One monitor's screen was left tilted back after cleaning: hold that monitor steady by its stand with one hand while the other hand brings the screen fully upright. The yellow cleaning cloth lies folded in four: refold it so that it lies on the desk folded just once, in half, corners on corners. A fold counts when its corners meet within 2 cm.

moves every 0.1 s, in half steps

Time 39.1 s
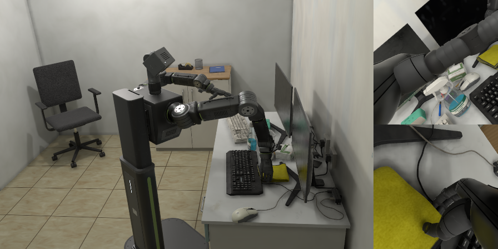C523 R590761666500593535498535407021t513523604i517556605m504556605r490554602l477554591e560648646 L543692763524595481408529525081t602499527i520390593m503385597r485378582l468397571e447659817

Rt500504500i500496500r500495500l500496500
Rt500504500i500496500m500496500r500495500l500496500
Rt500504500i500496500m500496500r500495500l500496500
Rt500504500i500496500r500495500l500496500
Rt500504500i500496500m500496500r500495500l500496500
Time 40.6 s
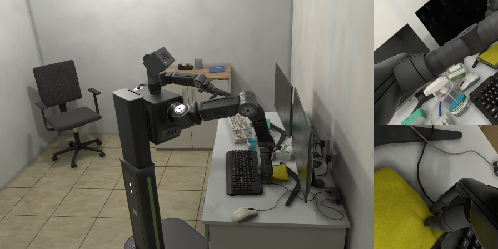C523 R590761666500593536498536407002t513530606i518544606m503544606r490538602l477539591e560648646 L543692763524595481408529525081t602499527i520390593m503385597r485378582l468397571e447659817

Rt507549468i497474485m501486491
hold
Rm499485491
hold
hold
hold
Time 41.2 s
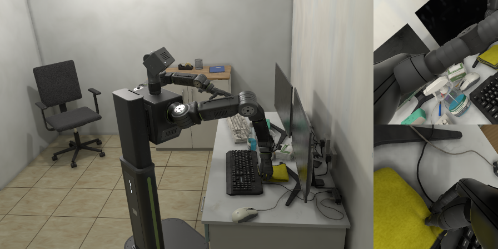C523 R590761666500593535498535407000t513532606i518544606m504545607r490538602l477539591e560648646 L543692763524595481408529525081t602499527i520390593m503385597r485378582l468397571e447659817

R499472503499496498500
R502442504497490499500
R504404505495486498500 L497498499
R505376507491482499500
R506360508488480498500
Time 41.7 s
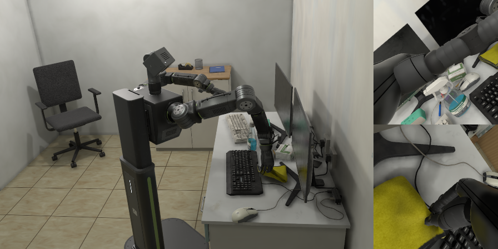C523 R591746666499594533505533406000t514532606i518544606m503545607r490538602l477539591e557639643 L543692763524595481408529525081t602499527i520390593m503385597r485378582l468397571e447659817

R506352508488476498500
R505352511488470498500e456430462
R505356513488464498500
R503372514490458497500
R503392514492454497500
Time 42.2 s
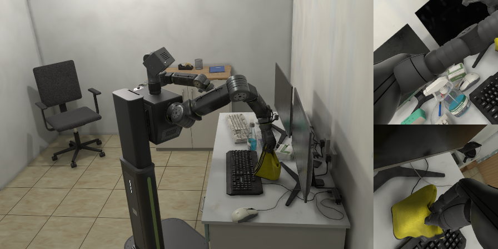C523 R592719668494596526527526407000t514532606i518545606m503545606r490538602l477539591e549625636 L543692763524595481408529525081t602499527i520390593m503385597r485378582l468397571e447659817

R502414514492452497500
R502428514494450496500
R500436515494450496500
R500440515494450496500
R500442515494450496500
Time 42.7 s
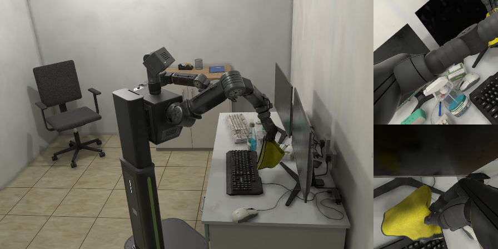C523 R593706671489598519556521420000t515533606i518545606m503545606r490538602l477539591e543618632 L543692763524595481408529525081t602499527i520390593m503385597r485378582l468397571e447659817

R500442515494448496500
R500442515496448495500
R500440515496448495500
R500442515496450495500
R500442515496450495500
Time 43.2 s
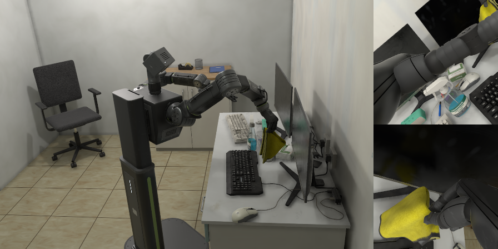C523 R593695674487598511581517444000t516533606i518546607m503544606r490538602l477539591e537615628 L543692763524595481408529525081t602499527i520390593m503385597r485378582l468397571e447659817

R501446517496450495500
R501450517496450495500
R502460521496450495500
R503470523498450494500
R504482526500448496500
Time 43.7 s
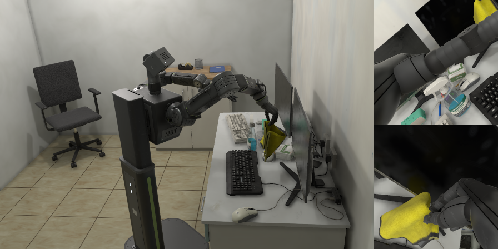C523 R594687678487599504596513474000t517533606i518547607m503543606r490538602l477539591e534615623 L543692763524595481408529525081t602499527i520390593m503385597r485378582l468397571e447659817

R505490528502448495500
R505496528502450495500
R506500530501450493500i497470484
R506502530501450493500e509520490
R506502530501450493500e510522492
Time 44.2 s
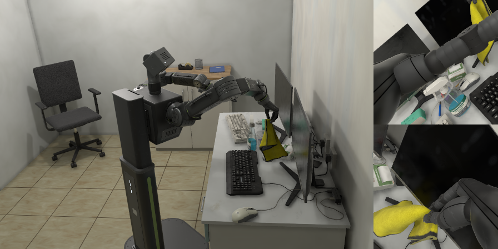C523 R595687683490599501599510508000t517534605i518547607m504542605r490538602l477539591e536619620 L543692763524595481408529525081t602499527i520390593m503385597r485378582l468397571e447659817

R506502530503450492500e511524491
R506502530504450494500
R506502530504450494500
R507502527502448495500
R508502529501448493500
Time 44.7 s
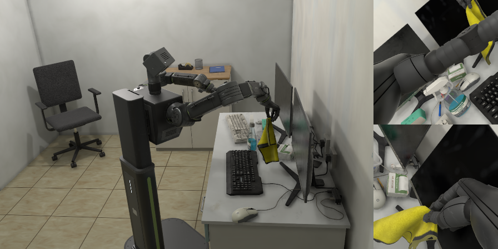C523 R597687689494600499591506541000t518534605i518548607m504541605r490538602l477539591e538624618 L543692763524595481408529525081t602499527i520390593m503385597r485378582l468397571e447659817

R508500529503450492500
R506500530503450492500
R505502528504450494500
R504502526502456495500
R503502523502462495500
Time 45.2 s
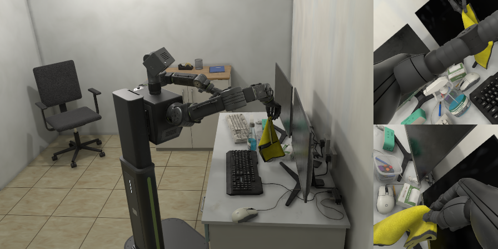C523 R599688695498600499573502569000t519535605i518548607m504539604r490538602l477539591e541630617 L543692763524595481408529525081t602499527i520390593m503385597r485378582l468397571e447659817

R502500516502470495500
R501498513501478497500
hold
hold
R496498502502498499500
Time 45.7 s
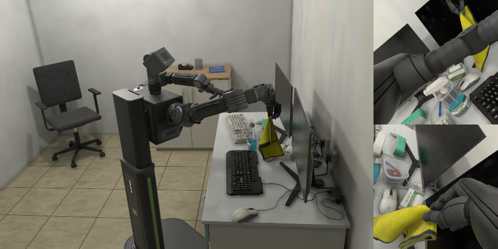C523 R600688697499600500564501577000t520535605i518548607m504539604r490538602l477539591e543632618 L543692763524595481408529525081t602499527i520390593m503385597r485378582l468397571e447659817

hold
hold
hold
hold
hold
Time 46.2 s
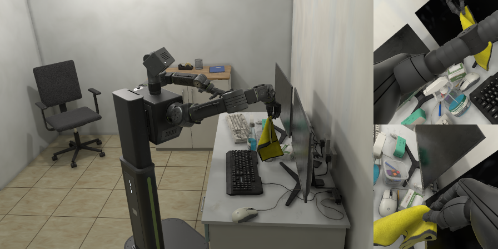C523 R600688697499600501564500577000t520535605i518548607m504539604r490538602l477539591e543633618 L543692763524595481408529525081t602499527i520390593m503385597r485378582l468397571e447659817

hold
hold
hold
hold
hold
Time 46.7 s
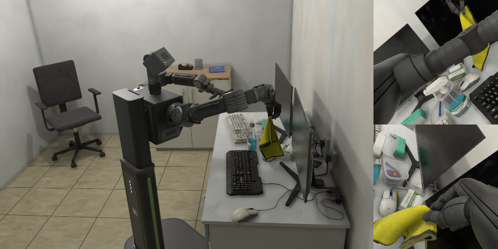C523 R600688697499600501564500577000t520535605i518548607m504539604r490538602l477539591e543633618 L543692763524595481408529525081t602499527i520390593m503385597r485378582l468397571e447659817

hold
hold
hold
hold
hold
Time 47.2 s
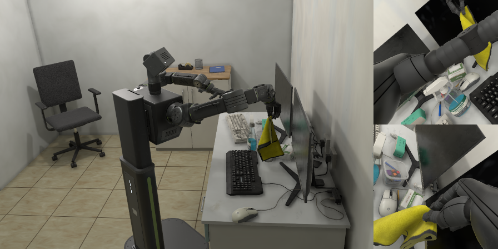C523 R600688697499600501564500577000t520535605i518548607m504539604r490538602l477539591e543633618 L543692763524595481408529525081t602499527i520390593m503385597r485378582l468397571e447659817

hold
hold
hold
hold
hold
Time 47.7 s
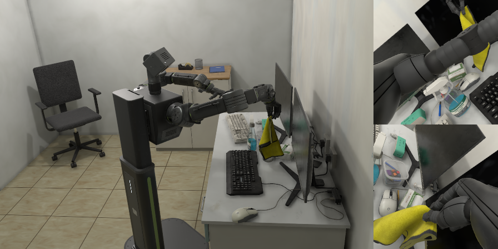C523 R600688697499600501564500577000t520535605i518548607m504539604r490538602l477539591e543633618 L543692763524595481408529525081t602499527i520390593m503385597r485378582l468397571e447659817

hold
hold
hold
hold
hold
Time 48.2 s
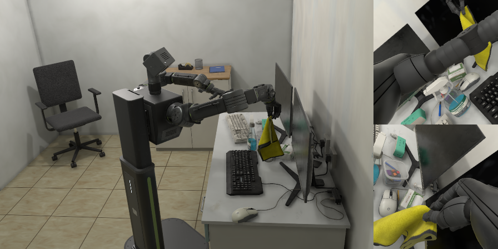C523 R600688697499600501564500577000t520535605i518548607m504539604r490538602l477539591e543633618 L543692763524595481408529525081t602499527i520390593m503385597r485378582l468397571e447659817

hold
hold
hold
hold
hold
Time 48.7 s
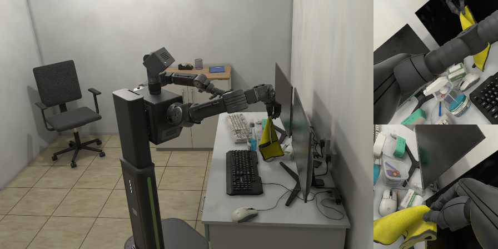C523 R600688697499600501564500577000t520535605i518548607m504539604r490538602l477539591e543633618 L543692763524595481408529525081t602499527i520390593m503385597r485378582l468397571e447659817

hold
hold
hold
hold
hold
